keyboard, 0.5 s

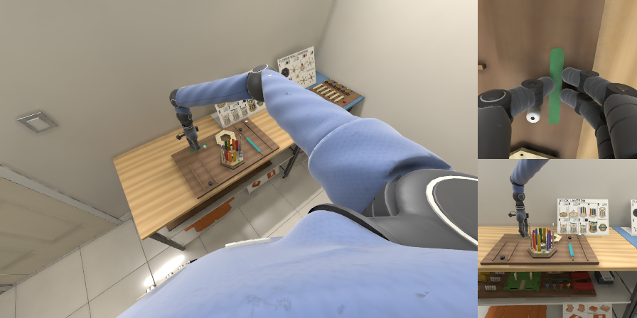R -283 854 687, 1 100 1, -58 0 82, 8, tips 0 -16 176, 15 15 178, -15 15 178. Base. Head -20 55. Camera 897, 0 82 57, 100 0 0

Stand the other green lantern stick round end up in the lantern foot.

> x8 thumb 0 6 0 index 0 -6 0 middle 0 -6 0
